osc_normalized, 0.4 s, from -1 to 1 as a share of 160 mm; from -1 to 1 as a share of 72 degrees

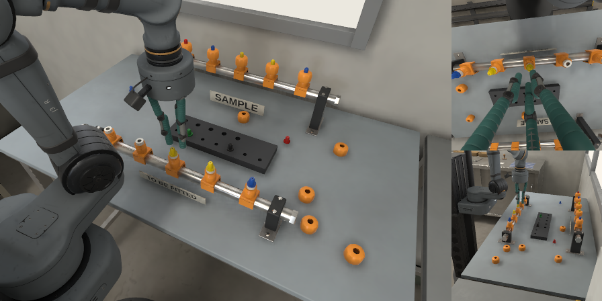R 387 -76 151, 1 0 -100, -58 81 0, 23. Base. Camera -3 -379 600, 64 30 -71, 43 -90 1

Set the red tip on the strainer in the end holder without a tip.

[0.419, -0.324, 0.028, -0.005, -0.007, -0.001, 0.64, 0.000, 0.000, 0.000]
